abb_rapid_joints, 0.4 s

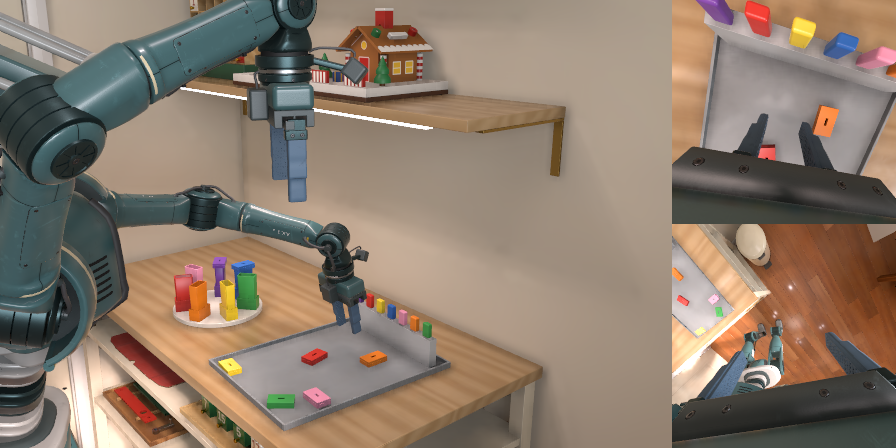R joints -16 145 43 78 -39 110 -153, 388 -283 540, 0 0 -100, 0 -100 0, 110. L joints 78 36 -90 64 -105 73 55, 612 283 71, 18 8 -98, 40 -92 0, 44. Torso joints 470. Base. Camera 245 -1128 737, 23 93 -28, 97 -24 -1
T_ROB_R: MoveAbsJ [-16.1,144.5,43.5,77.9,-39.3,110.0,-153.0], vmax, fine, tool0;
T_ROB_R: g_MoveTo 110.0;
T_ROB_L: MoveAbsJ [78.4,35.5,-90.2,64.2,-104.9,73.1,54.9], vmax, fine, tool0;
T_ROB_L: g_MoveTo 44.1;
Set_torso [469.5];
Set_base [0.0,0.0,0.0];

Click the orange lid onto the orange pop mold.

T_ROB_R: MoveAbsJ [-16.0,144.6,43.5,78.0,-39.3,110.0,-152.9], vmax, fine, tool0;
T_ROB_L: MoveAbsJ [76.1,21.2,-90.8,49.5,-107.7,68.9,55.3], vmax, fine, tool0;
